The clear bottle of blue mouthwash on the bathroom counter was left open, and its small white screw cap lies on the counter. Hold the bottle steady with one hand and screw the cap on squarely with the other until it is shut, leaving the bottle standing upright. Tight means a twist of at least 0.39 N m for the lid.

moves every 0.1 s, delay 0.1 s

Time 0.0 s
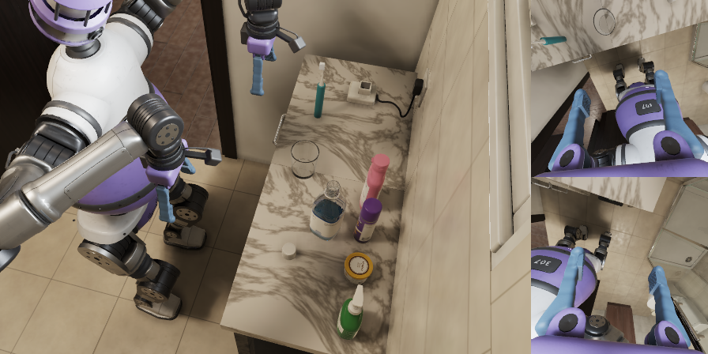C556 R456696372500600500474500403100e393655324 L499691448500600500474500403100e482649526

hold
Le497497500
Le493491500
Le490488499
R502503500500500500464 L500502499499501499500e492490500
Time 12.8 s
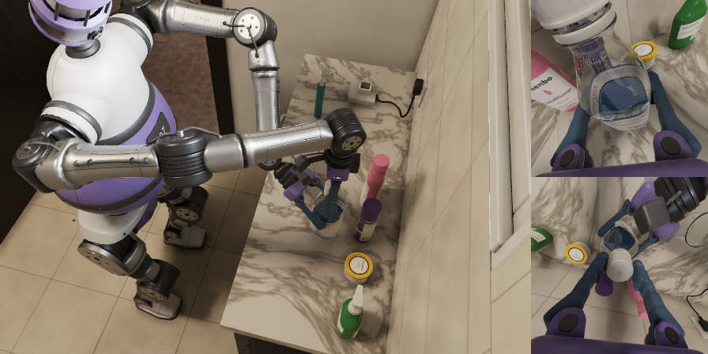C556 R539736399500600500531500595035e462677380 L542763397573542446441500419078e493691489

R499501501500545500500
R500502501500545500500
R500502501500545500500
R500501501500545500500
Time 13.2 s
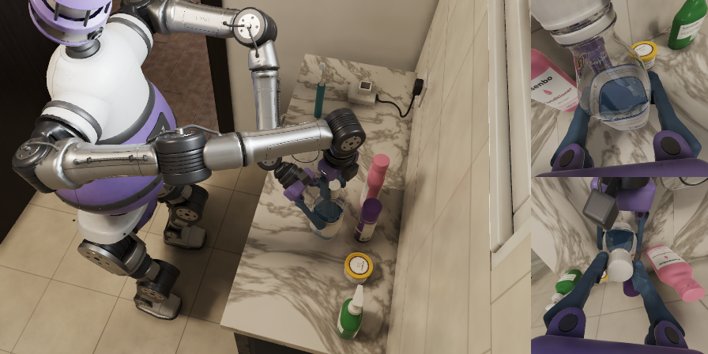C556 R539736399500600500585500553035e461676380 L542763397573542446441500419078e493691490

R500501501500546500500
R500502501500546500500
R500502501500541500500
R500502501500535500500
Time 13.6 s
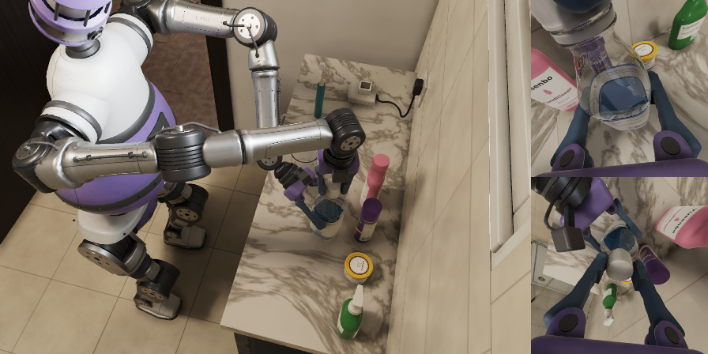C556 R539736399500600500600500496035e461676381 L542763397573542446441500419078e493691490

R500501501500531500500
R500502501500527500500
R500501501500522500500
R500502501500518500500
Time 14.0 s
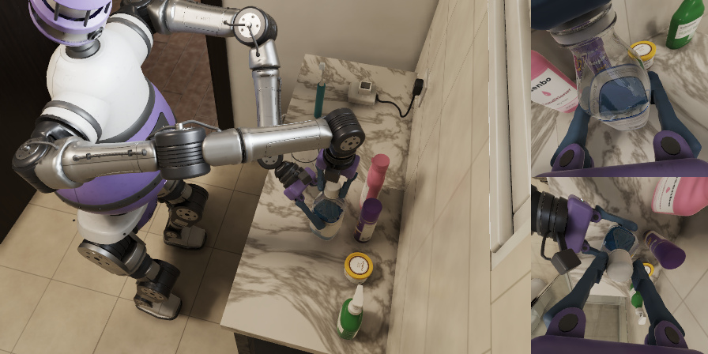C556 R539737399500600500589499454036e461675381 L542763397572542445439500421078e494691490

R501502500500513500500
R500501500
hold
hold
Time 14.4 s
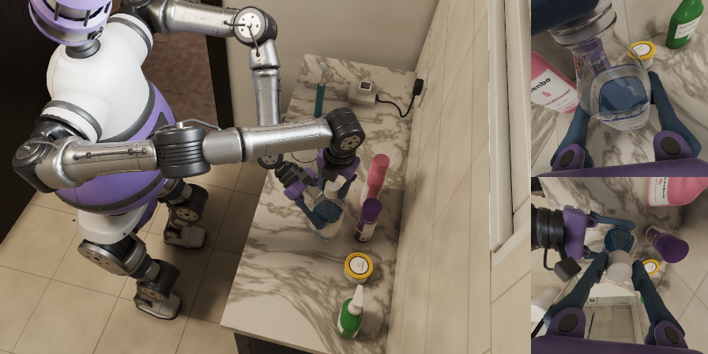C556 R539737399501600499584499446036e461675382 L542763397572542445439500421078e494691490

R500501500501503500528 L502500500500497500522
hold
R500501500500502501500
L500501500
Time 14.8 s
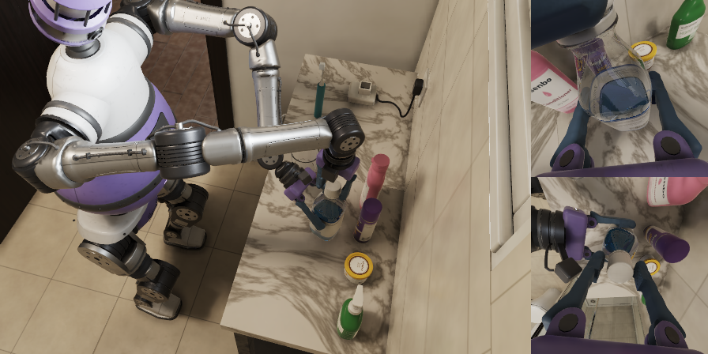C556 R539737399500600500584500445064e461675382 L542763397573542446440500420100e493691490

R500500500500501500500
hold
R500497500 L497499502
R500490500 L490496507
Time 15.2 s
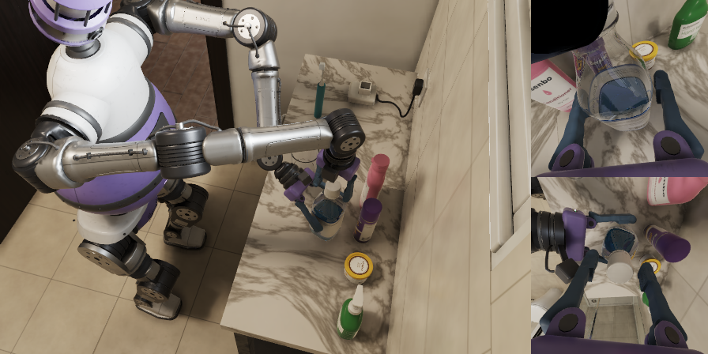C556 R539737399500600500583500444064e461675382 L542763398573542446441500419100e493690490

R499481500e498496497 L482493513
R494473500e496492491 L472490520
R488470499e492484487 L466488524e500475513
R482473499 L466488524e497473509
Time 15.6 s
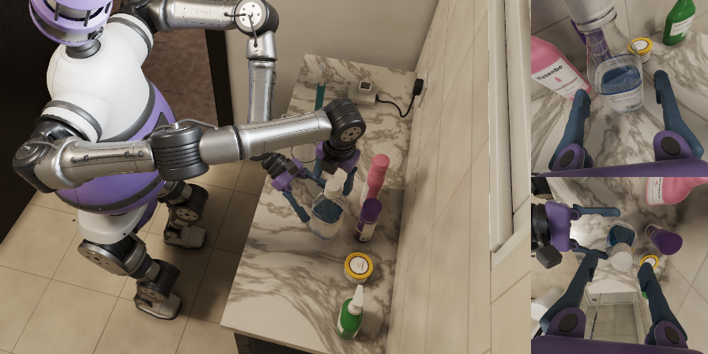C556 R537728399500600500583500444064e460673380 L532760404573542446441500419100e494686494

R478479499 L470489522e496477507
R481485499 L477492518
R486490500 L484495513
R493495500 L492497506
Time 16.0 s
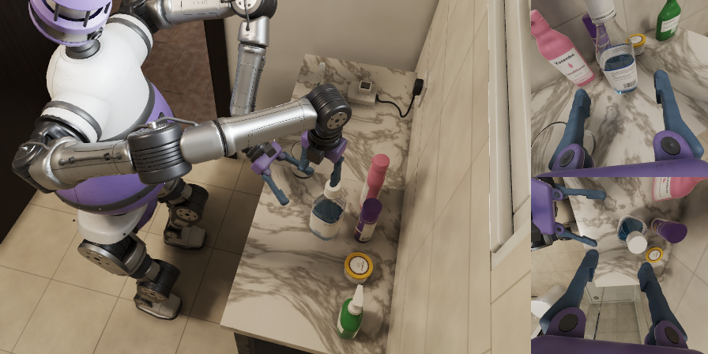C556 R529719399501600500583499444064e453661371 L520755414573542446441500419100e493675499

hold
hold
hold
hold
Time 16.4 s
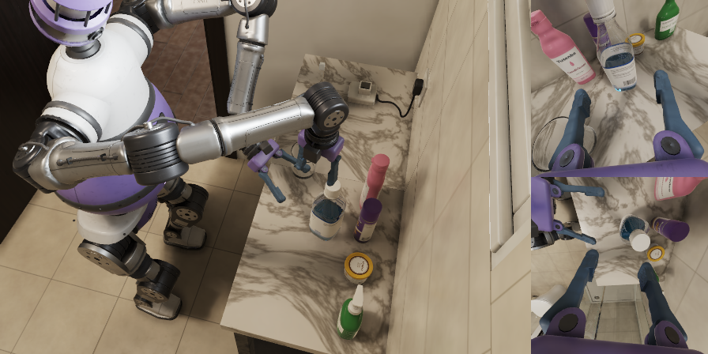C556 R528718399500600500583500444064e453661371 L519755414573542446441500419100e493675499

hold
hold
hold
hold
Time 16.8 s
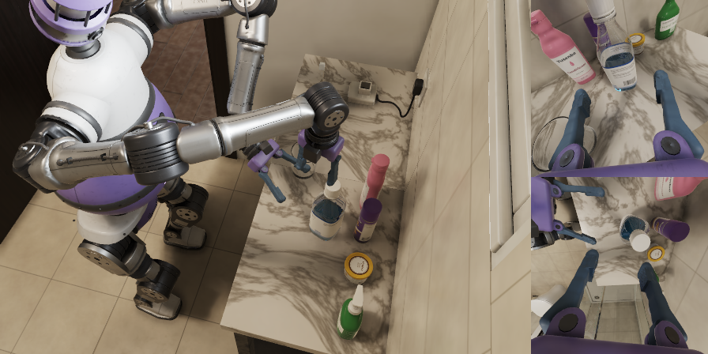C556 R528718399500600500583500444064e453661371 L519755414573542446441500419100e493675499

hold
hold
hold
hold
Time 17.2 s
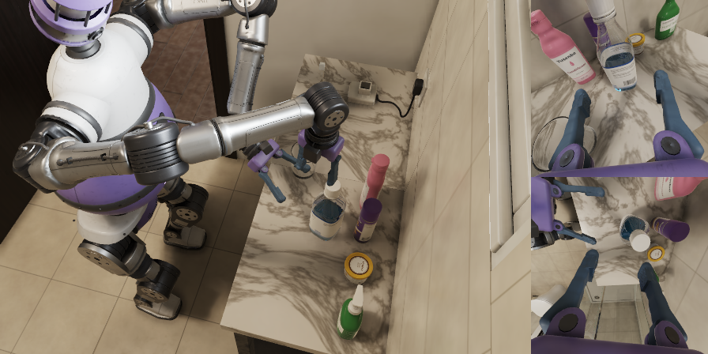C556 R528718399500600500583500444064e453661371 L519755414573542446441500419100e493675499

done
